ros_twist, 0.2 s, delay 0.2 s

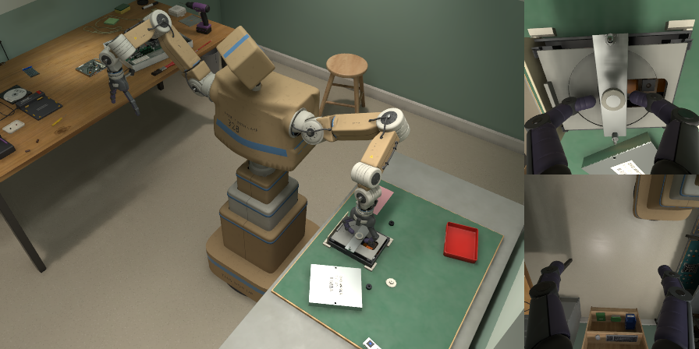R 309 -468 268, 0 0 -100, 0 100 0, 126, tips 0 -74 146, 0 74 147. L 190 572 47, 0 0 -100, 2 100 0, 42, tips 0 31 136, 0 -27 130. Base. Camera 1207 914 1386, -57 -43 -70, -59 81 -2

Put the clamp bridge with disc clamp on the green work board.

right_twist: {linear: {x: 0.000, y: 0.000, z: 0.000}, angular: {x: 0.00, y: 0.00, z: 0.00}}
right_gripper: {position: 0.126}
right_thumb: {thumb_x: 0.000, thumb_y: 0.000, thumb_z: 0.000}
right_index: {index_x: 0.000, index_y: 0.000, index_z: 0.000}
left_twist: {linear: {x: 0.000, y: 0.000, z: 0.000}, angular: {x: 0.00, y: 0.00, z: 0.00}}
left_gripper: {position: 0.044}
left_thumb: {thumb_x: 0.000, thumb_y: 0.010, thumb_z: 0.012}
left_index: {index_x: 0.000, index_y: -0.003, index_z: -0.001}
cmd_vel: {linear: {x: 0.000, y: 0.000}, angular: {z: 0.00}}
